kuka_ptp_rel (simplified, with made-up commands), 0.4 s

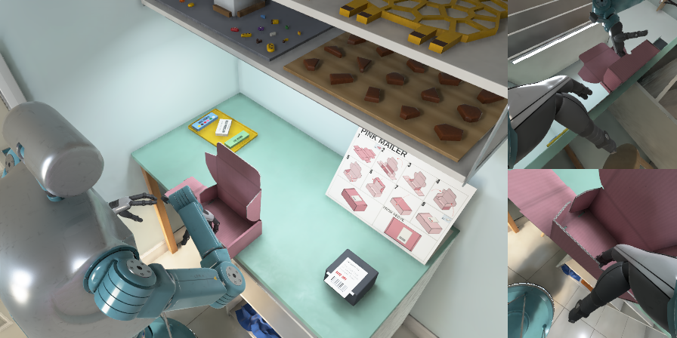R joints 46 10 -71 103 27 -103 73, 358 3 852, -37 -4 -93, 93 -1 -37, 96, tips 15 -12 123, 21 106 124, 4 107 125. L joints -29 9 18 92 132 -54 -125, 306 268 794, 69 -38 -62, -54 30 -79, 96, tips 15 12 123, 21 -106 124, 4 -106 126. Torso joints 348. Base. Camera 4 -687 1962, 46 51 -73, 73 -69 -3

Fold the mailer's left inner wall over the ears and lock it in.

R: PTP_REL {A1 2.18, A2 4.38, A3 1.12, A4 -1.22, A5 2.11, A6 0.29, A7 -5.99}
